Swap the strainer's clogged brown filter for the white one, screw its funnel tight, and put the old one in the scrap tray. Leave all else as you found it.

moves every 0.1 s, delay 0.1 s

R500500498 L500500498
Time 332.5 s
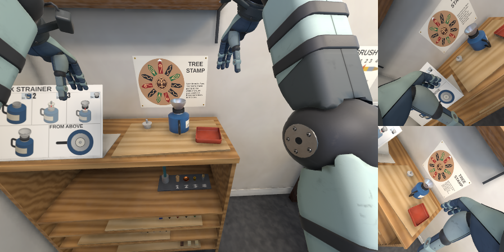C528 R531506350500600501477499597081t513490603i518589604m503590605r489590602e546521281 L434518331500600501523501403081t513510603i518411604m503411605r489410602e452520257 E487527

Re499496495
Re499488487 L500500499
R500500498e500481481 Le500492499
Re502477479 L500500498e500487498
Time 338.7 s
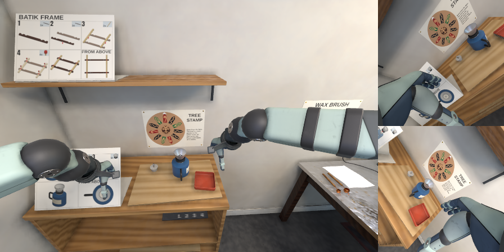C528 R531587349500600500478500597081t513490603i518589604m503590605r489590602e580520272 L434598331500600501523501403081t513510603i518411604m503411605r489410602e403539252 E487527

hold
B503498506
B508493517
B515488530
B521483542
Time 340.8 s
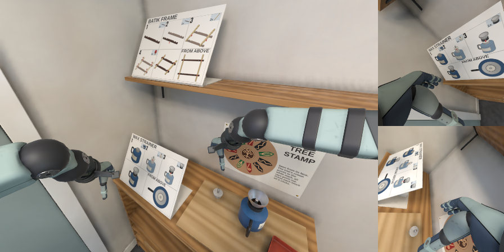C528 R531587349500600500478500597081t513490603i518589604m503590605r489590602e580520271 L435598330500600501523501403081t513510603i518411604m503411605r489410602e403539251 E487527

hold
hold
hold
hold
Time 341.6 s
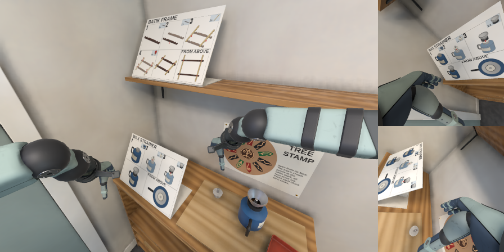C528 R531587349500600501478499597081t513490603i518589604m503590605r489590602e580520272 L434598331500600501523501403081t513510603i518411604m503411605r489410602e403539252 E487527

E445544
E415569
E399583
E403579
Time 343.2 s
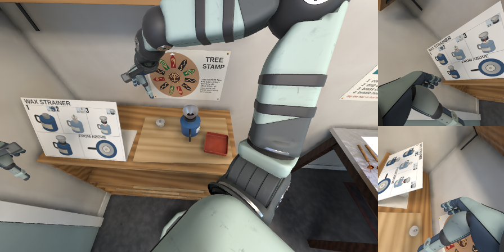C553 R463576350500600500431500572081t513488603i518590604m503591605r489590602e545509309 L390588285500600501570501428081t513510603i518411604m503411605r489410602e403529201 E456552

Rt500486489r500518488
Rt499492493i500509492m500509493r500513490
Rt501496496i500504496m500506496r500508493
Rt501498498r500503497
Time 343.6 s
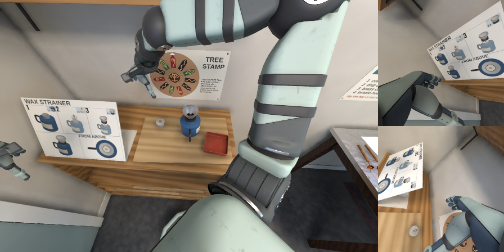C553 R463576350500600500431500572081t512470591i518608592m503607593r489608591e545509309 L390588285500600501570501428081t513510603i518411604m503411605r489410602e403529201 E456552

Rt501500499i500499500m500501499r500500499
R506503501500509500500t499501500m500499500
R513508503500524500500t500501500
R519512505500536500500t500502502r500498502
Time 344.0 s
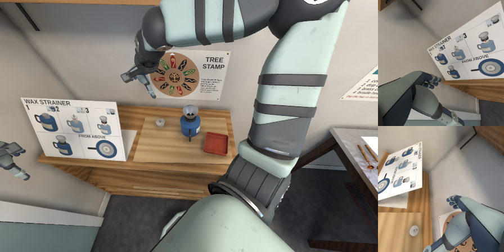C553 R464577350500600500434500576081t513469590i518609591m503610592r489610588e544509308 L390588285500600501570501428081t513510603i518411604m503411605r489410602e403529201 E456552

R522513506500543500500t500504503i500497502m500499501r500497503
R523514507500545499500t500501501i500499501r500500501
R523515507500545499500t500502501r500498502
R524515508500546499500t500505504i500497502m500498501r500497502
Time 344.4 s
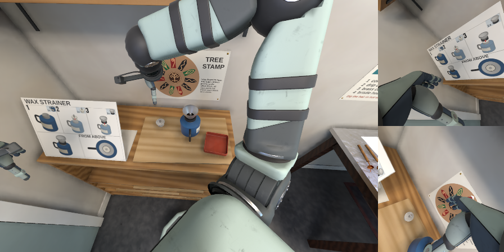C552 R472582353500600500487500599081t513472592i518607592m503609592r489608591e533507304 L390588285500600501570501428081t513510603i518411604m503411605r489410602e403529202 E456552

R524514508500546500500t500499500i500499501r500498501
R524515508500546500500t500502502i500496504m500495504r500496503e462513502
R524515507500546499500t500501501i500496503e459514497
R524515507500546499500t500503502i500494504m500496504r500496503e459516497
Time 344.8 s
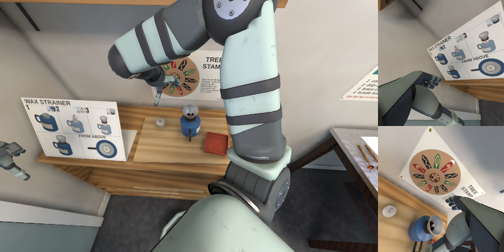C553 R482589357500600499551501586081t513473593i518606594m503606594r489605592e519510304 L390588285500600501570501428081t513510603i518411604m503411605r489410602e403529202 E456552

R524514507501545499500t500503502m500496503r500497502e463520501
R524514508501545500500t500503502i500497502m500496503r500497502e468524507
R524514508500545500500i500498502m500496503e472527511
R525515508500545500500t500503502i500497502m500496502r500497502e476530516
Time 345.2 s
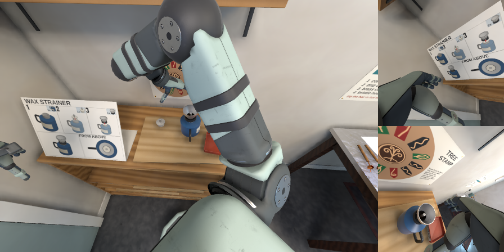C552 R492595360500600500594500535081t513477596i518600598m503601599r489601596e504517304 L390588285500600501570501428081t513510603i518411604m503411605r489410602e403529202 E456552

R525515507500545499500t500503502i500497502m500497502e481533520
R525515507500545499500t500503502i500496502m500497502r500497502e486536524
R524514507500545500500t500503502r500497502
R522514506500541500500t500503502i500498502m500498502
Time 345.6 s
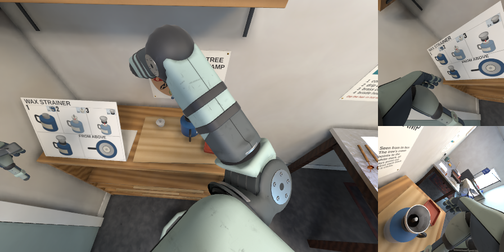C553 R502602364500600500595500469081t513481598i518596600m503597601r489598598e497530312 L390588285500600501570501428081t513510603i518411604m503411605r489410602e403529201 E456552

R519511505500534500500t500503502m500498501
R514507503500523500500t500506502i500496502m500496501e507513515
R507503500500510501500t500501500i500499500m500499500
hold
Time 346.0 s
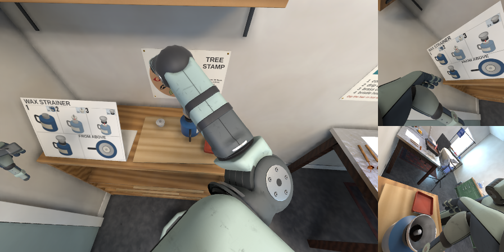C553 R509606366501600500569500427081t513485601i518594602m503594603r489595599e498540320 L390588285500600501570501428081t513510603i518411604m503411605r489410602e403529201 E456552

R500499497500500500500
Rt500499500
hold
R499507499500502500500
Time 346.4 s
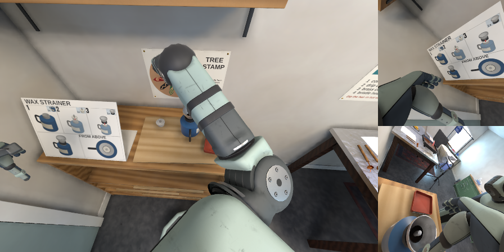C553 R510607366500600500567500426081t513485600i518594602m503594603r489595599e499540321 L390588285500600501570501428081t513510603i518411604m503411605r489410602e403529201 E456552

R497518498500506500500i500499500
R497525497500508500500t500503501i500498501r500498501e506514512
R497524497500506500500t500505501i500497501m500499500r500495503e509511511
R499520498500504500500t500504502i500498502m500497502r500497502e507509509
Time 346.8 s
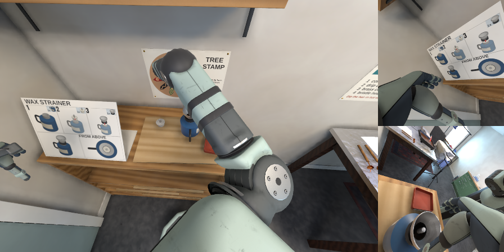C553 R508613366500600500562500421081t513485601i518593602m503594603r489595599e500543324 L390588285500600501570501428081t513510603i518411604m503411605r489410602e403529201 E456552

R500517498i500500501m500500501r500495502e504511507
R501512498t500502500i500499500m500499500e502509505
Rt500499500i500497501m500498501r500499501e499506502
Rt500502501i500494502m500494501r500497500
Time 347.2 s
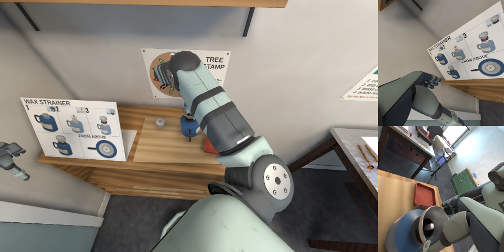C553 R508620366501600500559499419081t513489603i518592603m503593604r490589602e503546327 L390588285500600501570501428081t513510603i518411604m503411605r489410602e403529201 E456552

Rt500505502i500495501m500492501r500495500
Rt500508502i500496500m500496501
Rt500502501i500503499m500496500r500495500
Rt500498499m500499500r500496500
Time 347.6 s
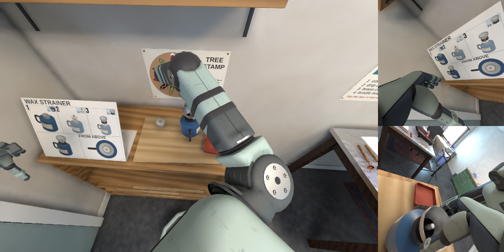C553 R508621366500600500559499419080t513492604i517583606m503585605r490584602e503546327 L390588285500600501570501428081t513510603i518411604m503411605r489410602e403529201 E456552

Rt500501500i500502499m500498500
hold
Rt500506502i500497500m500496500r500496500
Ri500498500m500496500
hold
Ri500502499
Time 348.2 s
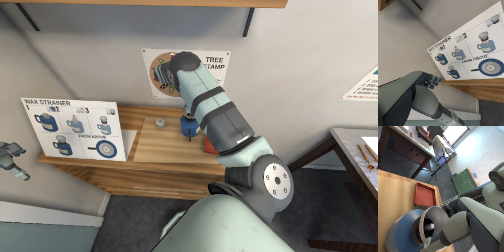C553 R508620366500600500559499419077t513491604i517581607m503581605r490578602e503546327 L390588285500600501570501428081t513510603i518411604m503411605r489410602e403529201 E456552

R500500499t500502501i500501500
R499499500t500499500m500501500r500501500
R499499500
R499499500i500502499r500503500
Rt500507502i500501500m500497500r500501500
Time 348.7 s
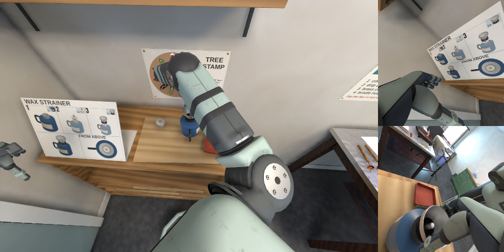C553 R507620366500600500559499419079t513491604i518583606m503582605r490578602e502547327 L390588285500600501570501428081t513510603i518411604m503411605r489410602e403529201 E456552

Rt500514503i500496501m500495500
Rt500519503i500492502m500493500r500499500
Rt500515502
R500500499500492501500t500514502i499491502m500491500r500498500
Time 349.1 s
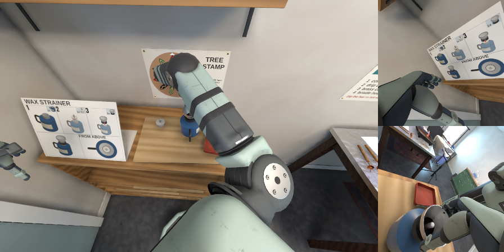C553 R507620367500600500559500419074t513496605i518584606m503582605r490579602e502547327 L390588285500600501570501428081t513510603i518411604m503411605r489410602e403529201 E456552

R500501499500481501500
R500502499500468500500
R499503499500457500500r500498500
R499503499500450500500
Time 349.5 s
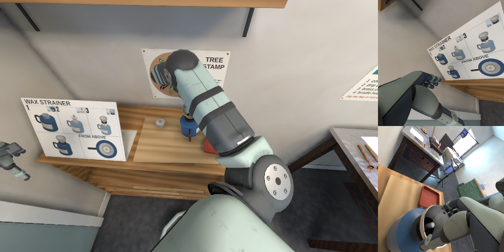C553 R507620367500600500578500437073t514496605i517583606m503581605r489578602e501543325 L390588285500600501570501428081t513510603i518411604m503411605r489410602e403529201 E456552

R498503499500444501500t498516502r500498500
R498503499500441501500
R498503499500441501500
R498503498500441501500
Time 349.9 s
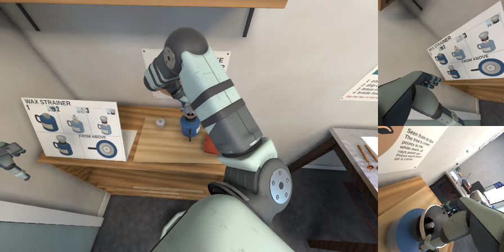C552 R506620367501600500600499509073t514496605i517583606m503581605r489577602e504530319 L390588285500600501570501428081t513510603i518411604m503411605r489410602e403529202 E456552

R498503498499441501500t497515502
R498504497499440501500
R499504496499441501500
R499504496499442502500
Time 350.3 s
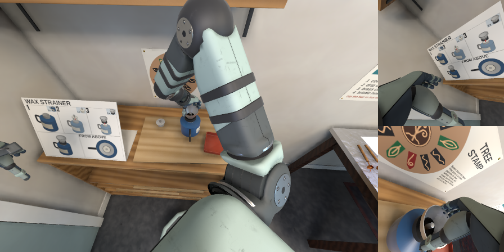C552 R505620367501600500559499581074t512496605i517583606m503581605r489578602e513518312 L390588285500600501570501428081t513510603i518411604m503411605r489410602e403529202 E456552

R500504495498443501500e543489502
R500504495498445501500e529493499
R500504495499447501500e516499502
R501503496499446501500e521506512
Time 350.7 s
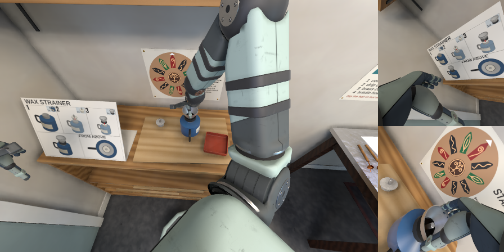C552 R504620366501600500481500598074t511496605i517583606m503581605r489578602e528512311 L389588285500600501570501428081t513510603i518411604m503411605r489410602e402529202 E456552

R502503496498443501500e533513522
R502503497498441501500t502516502i500494501
R503503498499440501500
R503503498500441501500
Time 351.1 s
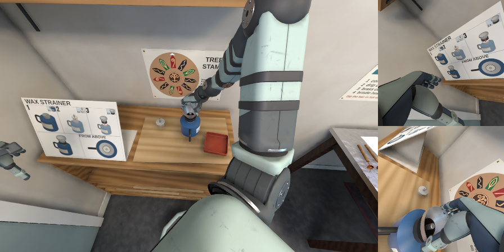C552 R505620366500600500416500554074t511495605i517582606m503580605r489577602e540515317 L389588285500600501570501428081t513510603i518411604m503411605r489410602e403529202 E456552

R503503498500441500500m501494500r501500500
R503502498499441500500
R503502499499440499500
R503502500500441500500
